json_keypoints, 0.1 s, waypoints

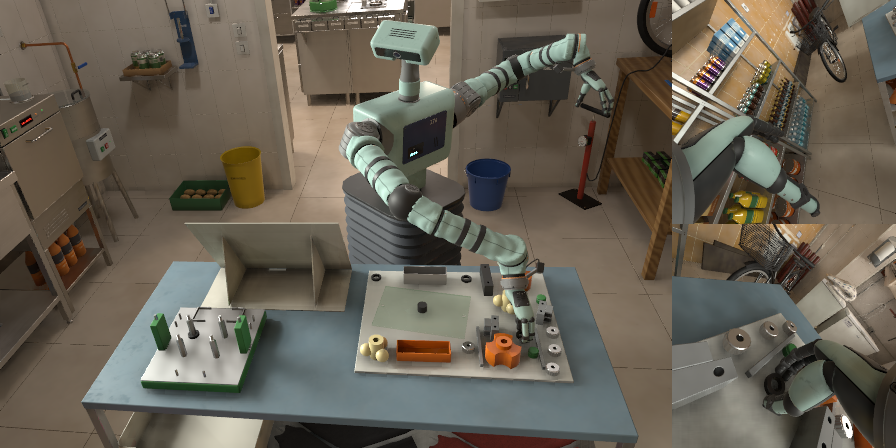R 661 -231 20, 0 1 -100, 81 -58 0, 30, tips 12 17 105, 20 60 106, 5 59 105. L 359 473 329, 0 0 -100, -100 0 0, 81, tips 13 10 103, 18 -89 104, 3 -89 105. Base. Camera 1236 -1140 1003, -71 47 -53, 60 80 -9
{"right": {"points": [660.8, -232.1, 140.2, 640.8, -216.7, 20.3, 681.4, -245.7, 20.2], "thumb": [12.3, 16.9, 104.7], "index": [20.0, 59.8, 105.5], "middle": [5.2, 58.9, 105.0]}, "left": {"points": [358.7, 472.9, 449.2, 308.9, 472.6, 329.0, 409.5, 472.6, 329.4], "thumb": [12.7, 10.3, 103.3], "index": [17.8, -89.0, 104.3], "middle": [3.4, -89.5, 105.3]}, "base": [0.0, 0.0, 0.000]}

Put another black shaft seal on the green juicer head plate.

{"right": {"points": [660.7, -232.8, 144.6, 648.0, -222.7, 24.6, 673.9, -241.2, 24.5], "thumb": [12.3, 21.9, 104.7], "index": [20.0, 53.8, 105.5], "middle": [5.2, 53.9, 105.0]}, "left": {"points": [360.1, 472.5, 449.0, 309.8, 472.5, 329.0, 410.4, 472.5, 329.0]}, "base": [0.5, 0.6, 0.000]}
